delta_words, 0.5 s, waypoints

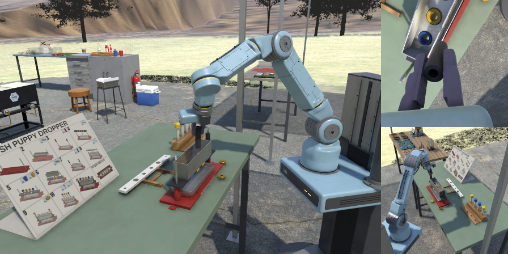R 27 354 967, -8 94 33, 97 0 25, 19. Camera 596, -1 33 94, 100 2 0

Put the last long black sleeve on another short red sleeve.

R left 82 up 16 near 85 ccw 6 close 8
